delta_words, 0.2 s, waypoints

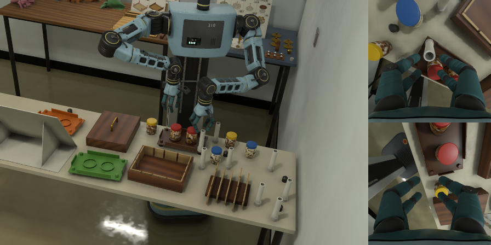R 32 1087 1716, 0 100 0, -44 0 -90, 35, tips 19 -26 131, 19 25 131, -19 25 131, -19 -25 131. L 180 1110 1589, 0 100 -2, -94 -1 -33, 35, tips 18 26 131, 19 -25 131, -19 -25 131, -19 24 131. Base. Camera 1247, 5 56 82, 100 -9 0

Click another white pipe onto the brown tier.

R right 21 up 5 near 5 ccw 4t500500500i500500500m500500500r500500500 L right 30 up 47 near 10 tipaway 1 ccw 1 close 1t500500500i500500500m500500500r500500500 B500500500
